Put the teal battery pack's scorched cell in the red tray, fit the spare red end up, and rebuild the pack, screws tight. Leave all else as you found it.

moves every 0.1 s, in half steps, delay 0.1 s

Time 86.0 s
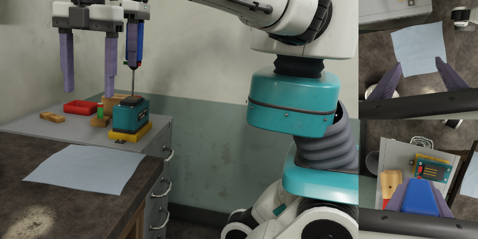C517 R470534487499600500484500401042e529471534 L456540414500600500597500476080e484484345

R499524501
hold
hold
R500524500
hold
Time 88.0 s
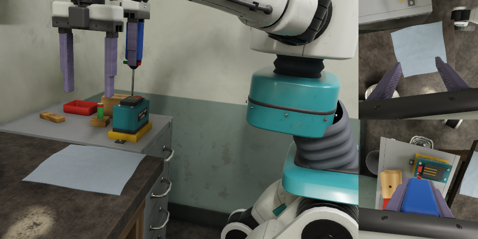C517 R470533487499600500484500401042e529470534 L456540414500600500597500476080e484484345

R499494499
R498476489
R494460473
R486470440
R478492412
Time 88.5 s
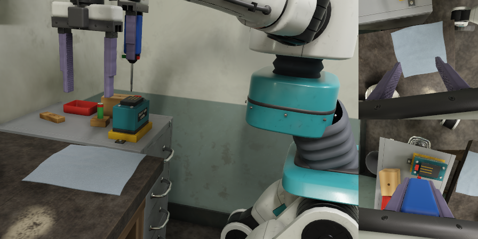C517 R468528481500600499484499401042e527468527 L455540414500600500597500476080e484484345

R478504407
R480508418
R488518451
R495528483
R499522499
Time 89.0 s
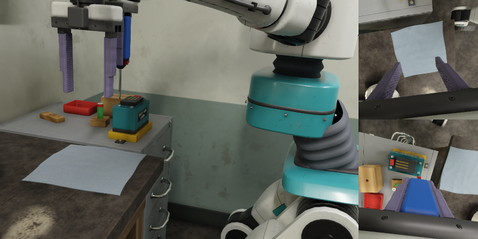C517 R464532463500600500484500401042e522471511 L455540414500600500597500476080e484484345

hold
hold
hold
R500500500
R500512500
R501524499
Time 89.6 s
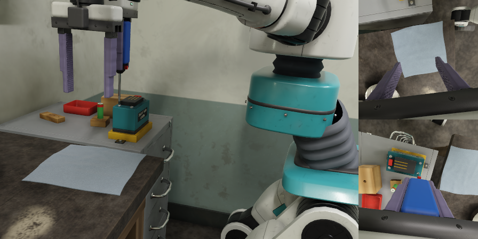C517 R464534464500600500484500401042e522472512 L455540414500600500597500476080e484484345

R500524497
R499526499
R499526499
hold
hold
